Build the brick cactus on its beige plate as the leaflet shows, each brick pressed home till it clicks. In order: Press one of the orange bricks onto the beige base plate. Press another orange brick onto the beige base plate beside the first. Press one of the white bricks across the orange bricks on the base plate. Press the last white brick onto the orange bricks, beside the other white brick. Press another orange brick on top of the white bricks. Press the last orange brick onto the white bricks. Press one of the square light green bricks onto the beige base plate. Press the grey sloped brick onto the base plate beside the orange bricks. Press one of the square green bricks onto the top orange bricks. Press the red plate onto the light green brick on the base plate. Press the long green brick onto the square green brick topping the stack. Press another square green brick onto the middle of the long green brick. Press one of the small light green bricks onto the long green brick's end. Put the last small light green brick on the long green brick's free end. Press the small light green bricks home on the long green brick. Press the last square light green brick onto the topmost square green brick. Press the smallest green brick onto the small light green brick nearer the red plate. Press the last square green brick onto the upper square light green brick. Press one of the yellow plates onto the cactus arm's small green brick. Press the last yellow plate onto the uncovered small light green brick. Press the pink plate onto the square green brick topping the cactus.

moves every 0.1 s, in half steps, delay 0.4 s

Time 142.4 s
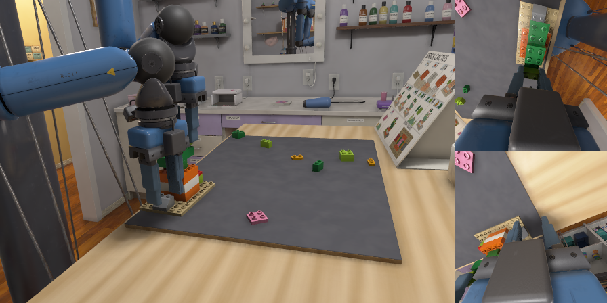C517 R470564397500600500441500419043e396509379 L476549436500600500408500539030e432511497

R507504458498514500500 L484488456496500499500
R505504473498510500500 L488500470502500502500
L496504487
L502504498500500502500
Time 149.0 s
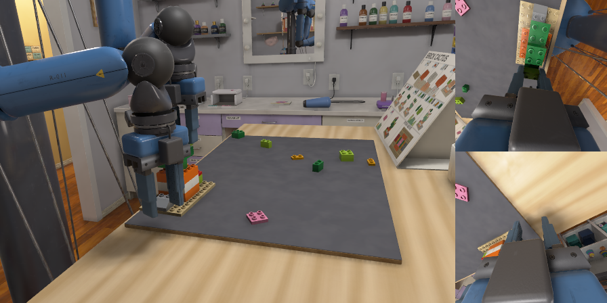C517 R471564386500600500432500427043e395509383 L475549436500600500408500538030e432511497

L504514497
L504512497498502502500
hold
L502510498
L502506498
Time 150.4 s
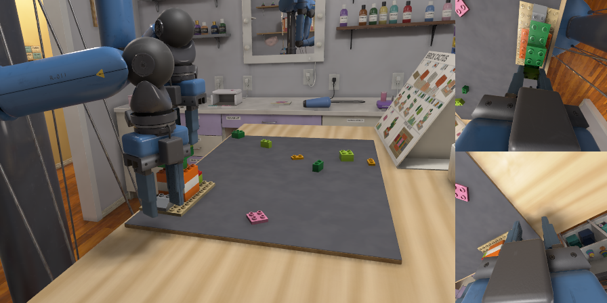C517 R471564386500600500432500427043e395509383 L475550436499600499408500539030e432511498

hold
hold
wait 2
R507502503 L502498502
R520502511500498500500 L503488504
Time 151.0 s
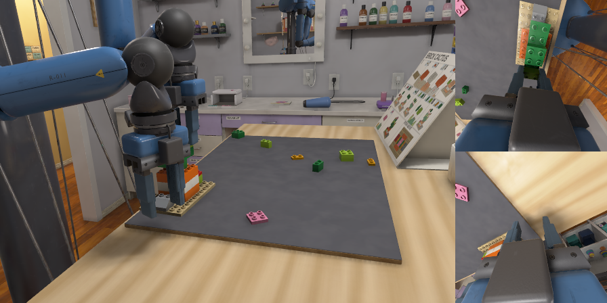C517 R471564386500600500432500427049e395509383 L475550436500600499408500539039e432511497

R539504524500492500500 L509486517500496500500
R556506541500482500500 L524494544500488500500
R569506557500472500500 L537506569502478500500
R572506574500466500500 L545516581502472500500
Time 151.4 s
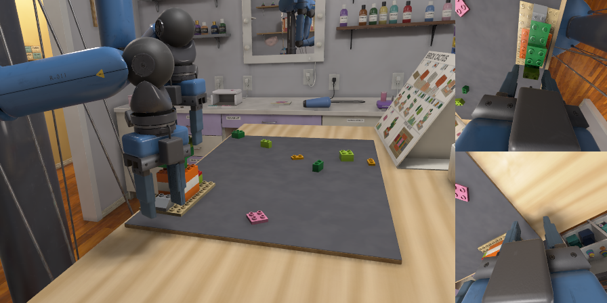C517 R472564386500600500432500427049e396509383 L475549436500600499408500539049e432511497

R565506588500464502500 L549522583500470500500
R550504597502464502500 L555524580500468500500
R536504601502464500500 L560526575502466500500
R521506606502464500500 L567526569502466500500
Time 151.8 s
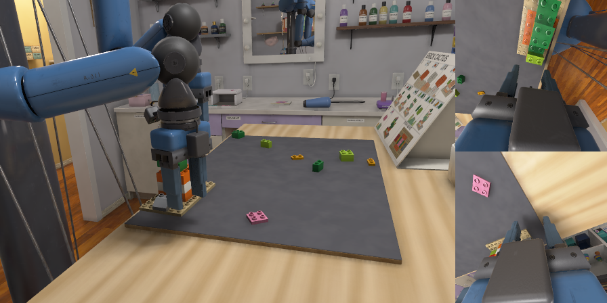C517 R482565394500600499442500419049e407511382 L480548445500600500405500530049e428511499

R506506603502464500500 L576526560502468500500
R494506592502468500500 L586524548502468500500
R489506577502474500500 L588520537502468500500
R491504552502482500500 L585514519502470498500
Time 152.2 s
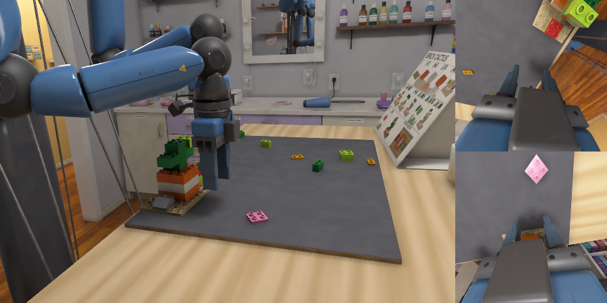C517 R493565415500600499466499406049e423512386 L491552463499600499400499506049e424511497

R495504529500490500500 L572510505502476498500
L550506497502484500500
L530504495500492500500
R500504498 L516504497500496500500
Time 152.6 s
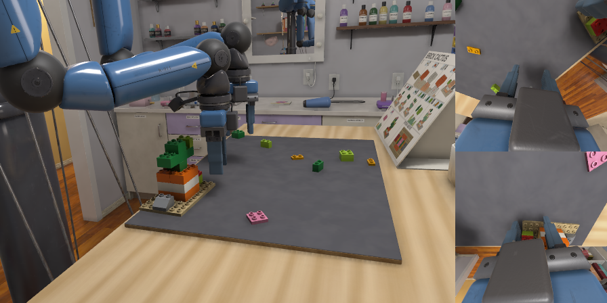C517 R492565437500600500492500400049e430511392 L510557475499600499402499479049e438512490

L506504499
hold
hold
B500501499
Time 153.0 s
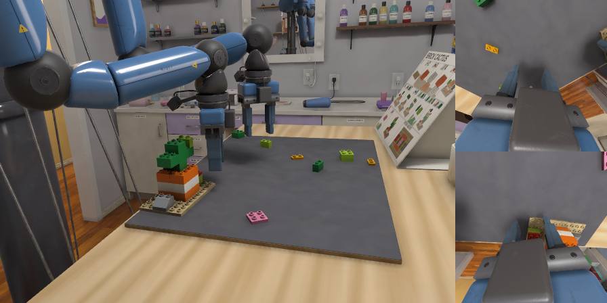C517 R492565440500600499494499400049e430511392 L520557475500600500405499469049e445512489

B500505497
B500511494
B501517491
B501524487
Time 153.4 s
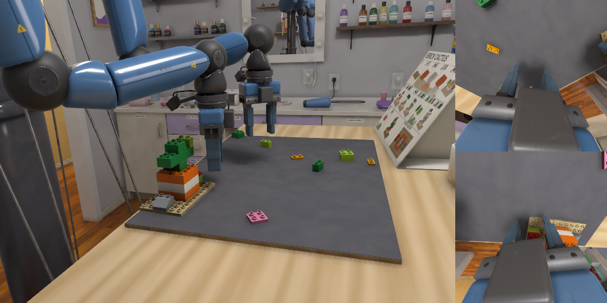C517 R491565440500600500494500400049e430511392 L520557475500600500405500468049e446512489

B502530484
R505504505500498502500 B502535481
B502539478
R504504501500500500500 B502544475
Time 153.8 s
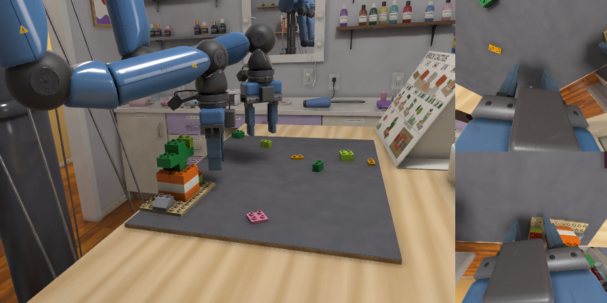C517 R492565442501600500492500400049e430511399 L521557477500600500405500470049e448512494

B503548473
B503551472
B503553471
B503555469
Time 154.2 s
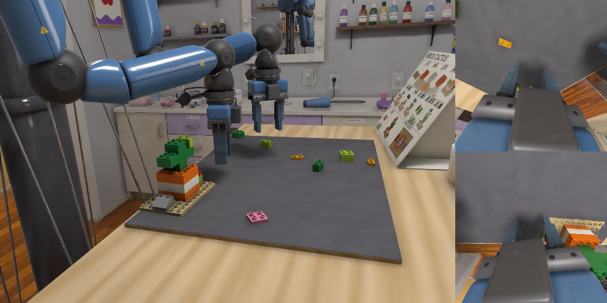C517 R496565454500600500487500401049e432511414 L528557486500600500403500476049e456512508

B503556468
B503556468
B504556469
B504555469
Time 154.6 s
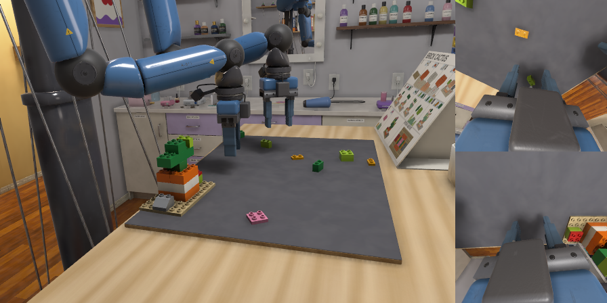C517 R503565468500600500478500403049e435511435 L537557498500600500401500485049e468512526

B503553470
B503551471
B503548473
B502545475
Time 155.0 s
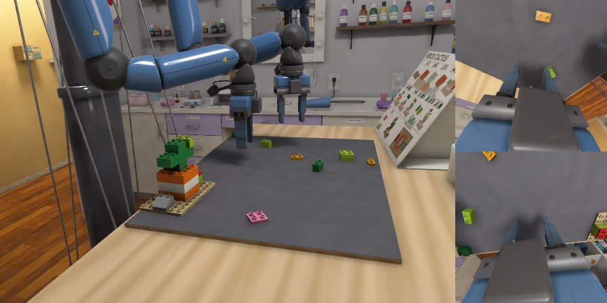C517 R511565481500600500469500405049e439511451 L547557508500600500400500494049e479512540

B502540478
B502535480
B501529483
B500524487
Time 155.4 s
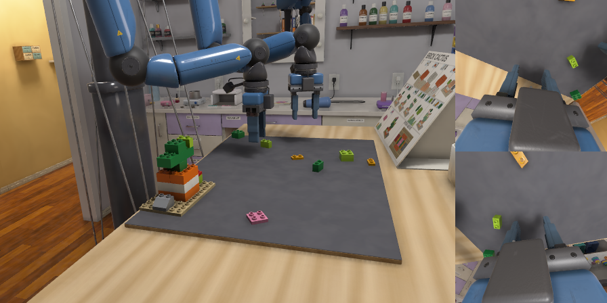C517 R520565494500600500461500408049e446511470 L558557517500600500400500503049e493512555

B501518490
B501512493
B500506497
hold
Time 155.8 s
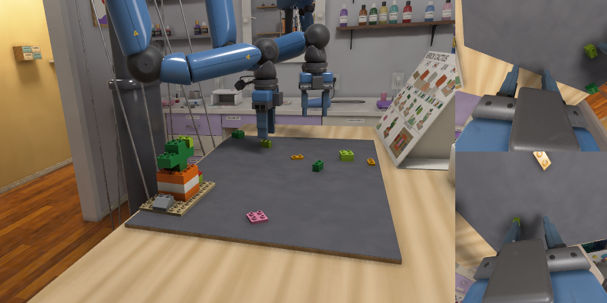C517 R527565503500600500455500411049e451511483 L567557523499600500400499509049e504512565

hold
hold
hold
hold
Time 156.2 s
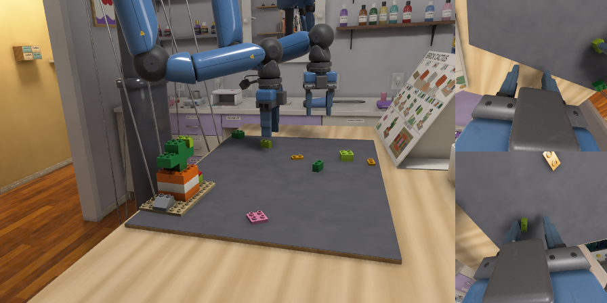C517 R530566506500600500453500412049e454511488 L570557526499600500401499511049e508512569

hold
hold
hold
hold
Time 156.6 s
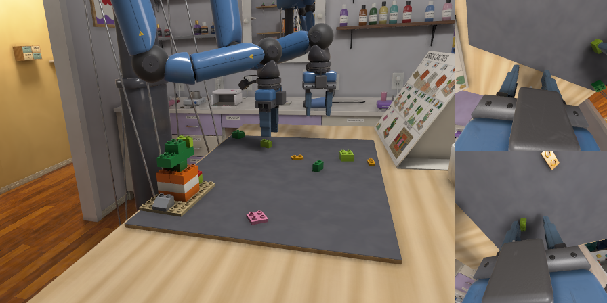C517 R529565505500600500453500412049e454511488 L569557525500600500401500511049e508512569

hold
hold
R501506504500492500500
R499508508500482500500
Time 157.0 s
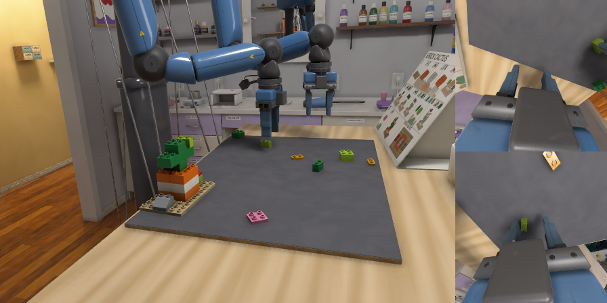C517 R529565505500600500453500411049e454511488 L570557525500600500401500511049e508512569

R497510509500470500500
R497510509500458500500
R499510508500450502500
R499508508500448502500
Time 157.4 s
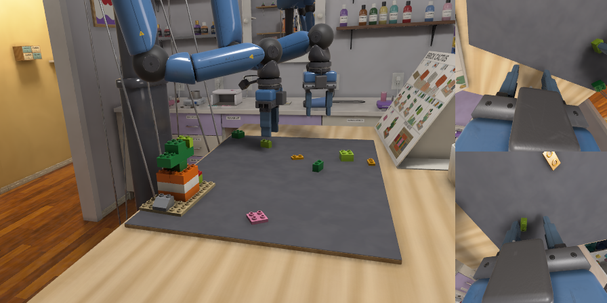C517 R529566506500600500455500410049e454511488 L570557525500600500401500511049e508512569

R499508508500446500500
R499510508500444500500
R500508510500444500500
R500508510500444500500
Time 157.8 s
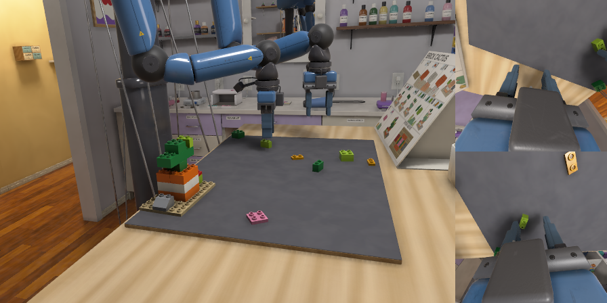C517 R528567508500600500489500401049e453511489 L570557525500600500401500511049e508512569

R499508508500446500500
R499508506502446500500
R499508506502450500500
R501508506500458500500
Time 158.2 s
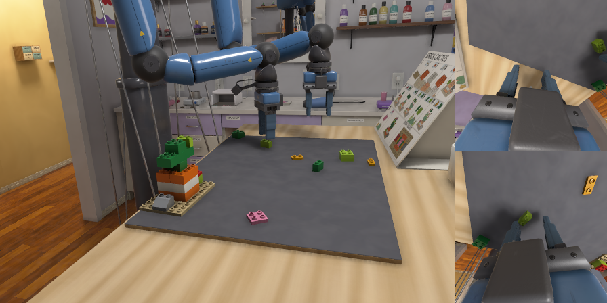C517 R528568510500600500531500405049e453511489 L570557525500600500401500511049e508512569

R501508504498470500500
R502506502500482500500
R502504502500492500500
hold
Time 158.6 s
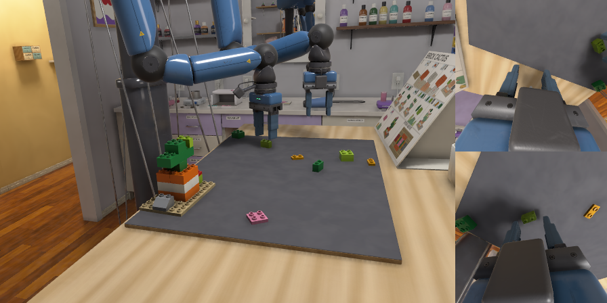C517 R527569512500600500565500424049e452511489 L570557525500600500401500511049e508512569

hold
hold
R504508501502500502500
R505514503
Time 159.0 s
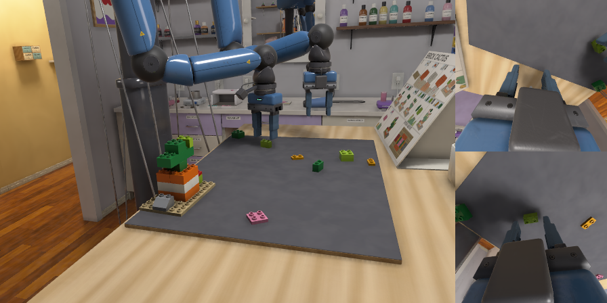C517 R527570513500600500574500432049e452511489 L570557525500600500401500511049e508512569

R504524501
R504532499
R502528500
R502516500
R502508498
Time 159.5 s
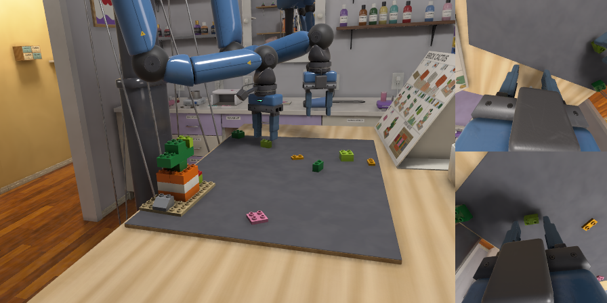C517 R527571513500600501574501433049e453511489 L570557525500600500401500511049e508512569

R502506498
hold
hold
R502504500500500500460
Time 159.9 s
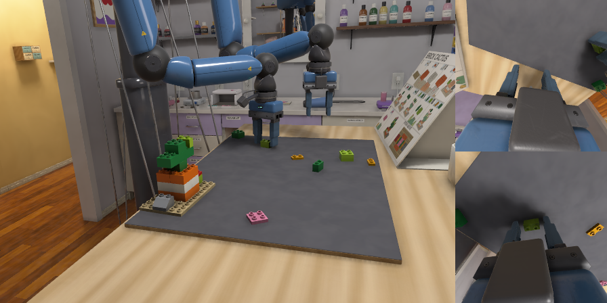C517 R527576514500600501574501432049e454511489 L570557525500600500401500511049e508512569

R502502500500500500460
R502502500500500500460
hold
R502504498500500500460
R504504497500500500469
R502502498 L503504495
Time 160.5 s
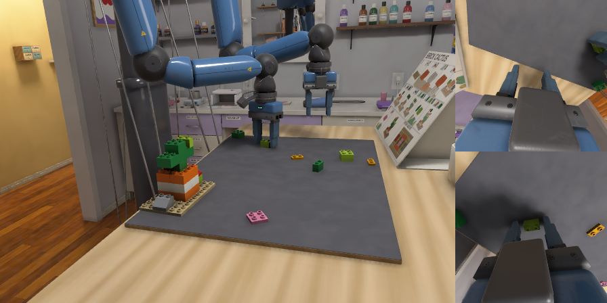C517 R527576514500600501574501432049e453511489 L570557525500600500401500511049e508512569

R496496489 L503506485
R490486477500498500500 L505510471
R480472459500496500500 L509516450
R467462443500494500500 L512520431
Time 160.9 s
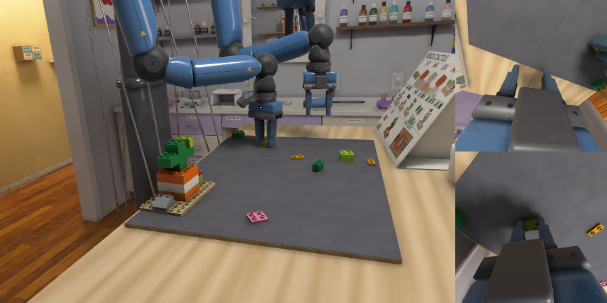C517 R527576513500600501574500432030e453511489 L570557525500600500401500511049e508512569

R461458432500492500500 L514522418
R458456426498492502500 L513524412500502500500
R456456423498492502500 L514526410
R455458421498492500500 L515526412
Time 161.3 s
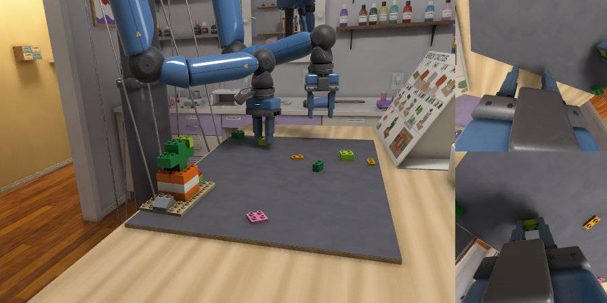C517 R524572509500600501575500434030e449511488 L570559519499600500401499511049e511511566

R455460421498492500500 L515526412498502498500
R455460421498492502500 L515524412
R455462421500490502500 L514522418
R455464419500490500500 L512520429
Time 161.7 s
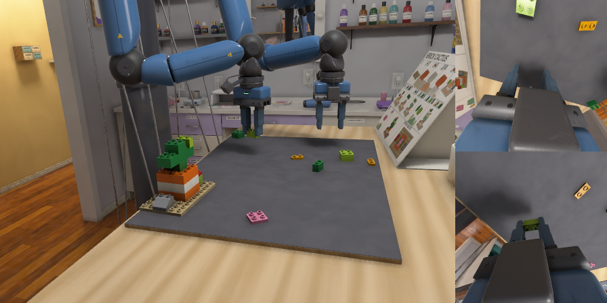C517 R513560491500600501579500439030e435512485 L573564499499600501401499512049e522507552

R455466417498492498500 L509518450
R455468417496492499500 L507512468
R455470417493492495500 L505508483
R455472417493490493500 L505506493
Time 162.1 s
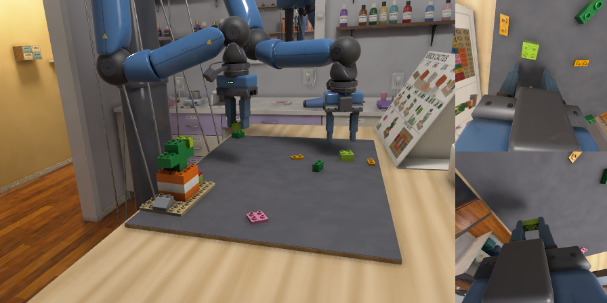C517 R503550474500600501583500444030e429511488 L576568481500600500401500513049e529501539

R452476415491490496500
R452480411492492499500
R453486409492492501500
R453494409492492501500
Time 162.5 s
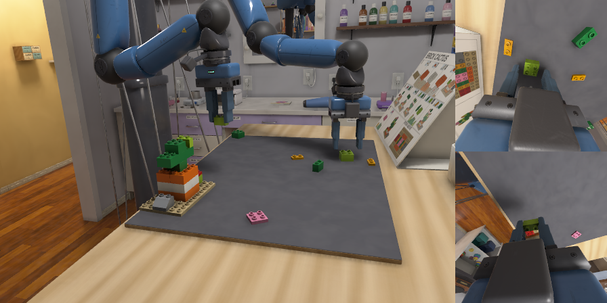C517 R492543455504600499586496449030e428511493 L576570475500600500401500513049e531498535

R452504411494492503500
R450514413497492505500
R456530425501492506500
R467540441507492507500
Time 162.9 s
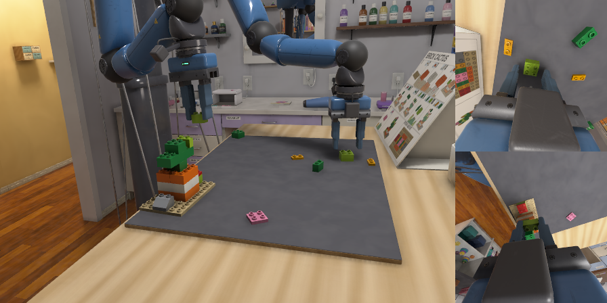C517 R481538437506600494589492456030e433511494 L577570475500600500401500513049e531498536

R479538463510494508500
R491528481509498506500
R499516492507500503500
R502508498502500502500
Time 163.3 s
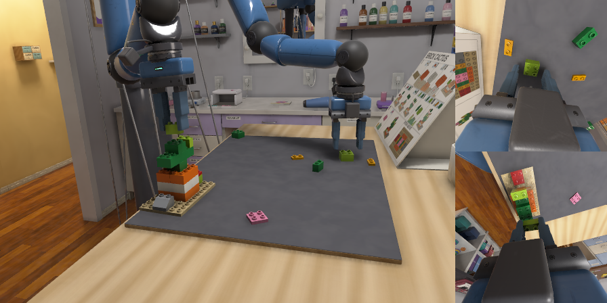C517 R471542420504600495592494461030e439512487 L577570475500600500401500513049e531498536

hold
hold
hold
hold
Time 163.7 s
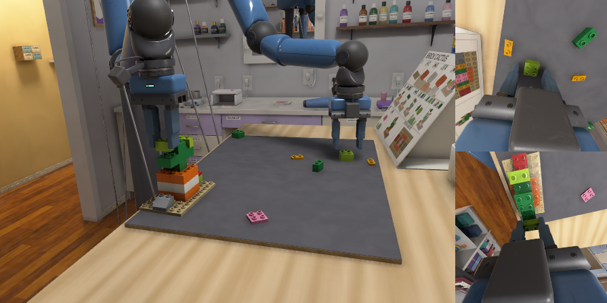C517 R468546416500600501593500462030e440512484 L577570475500600500401500513049e531498536

R501504496 L505508495
R501504496 L505508493
hold
hold
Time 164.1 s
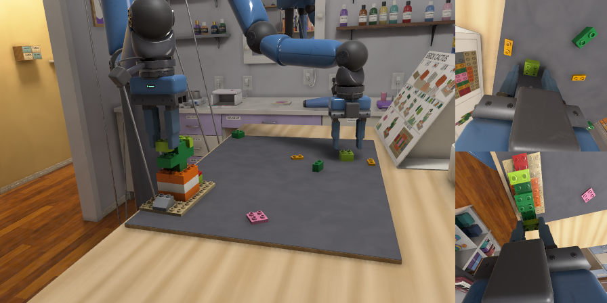C517 R468546417500600500593500463030e440512484 L577570475500600500401500513049e531498536

hold
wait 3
R501504504
R500504510500502500500
R501502508
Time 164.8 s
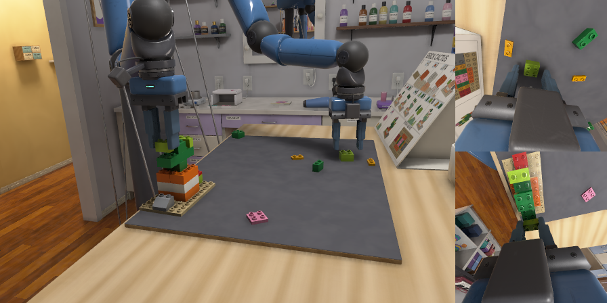C517 R468546416500600500593500463030e440512484 L577570475500600500401500513049e531498535

hold
hold
R502504498
hold
hold
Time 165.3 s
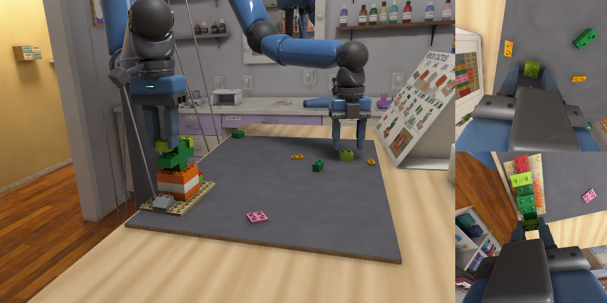C517 R468546418500600500592500462030e440512486 L577570475500600500401500513049e531498535

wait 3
R504508499
R504514499
R502514500
R502512498
hold
hold
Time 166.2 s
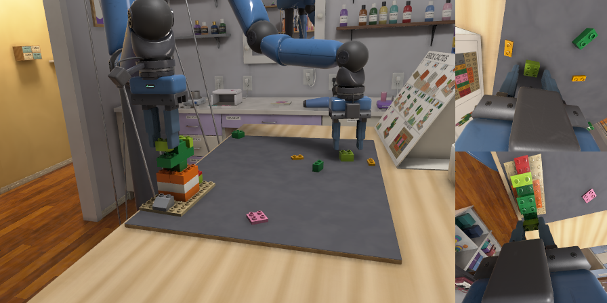C517 R468547418500600500592500462030e439512486 L577570475500600500401500513049e531498535

hold
hold
R502504500
R502502500
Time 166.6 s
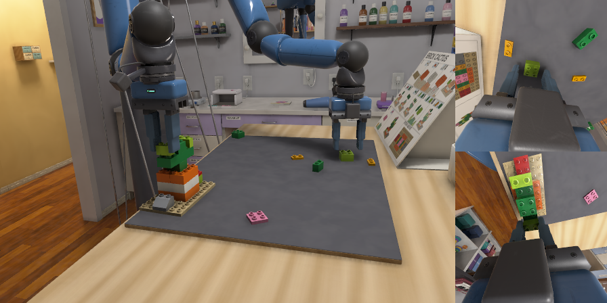C517 R468548418500600500592500462030e439512486 L577570475500600500401500513049e531498535

R502502500
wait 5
R502506498500500502500
hold
R502508498
R502508498
R502508498
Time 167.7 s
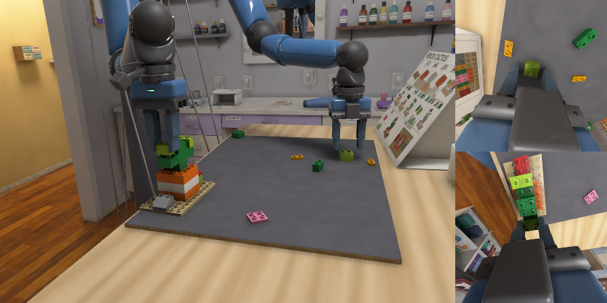C517 R468548418500600500592500462030e439512486 L577570475500600500401500513049e531498535

hold
hold
hold
hold
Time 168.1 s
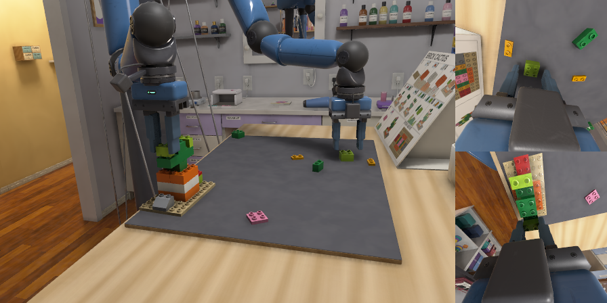C517 R468549418499600500592501462030e439512486 L577570475500600500401500513049e531498535

R502504498
R502502498
hold
hold
R502504498
R502506498
hold
R504506497
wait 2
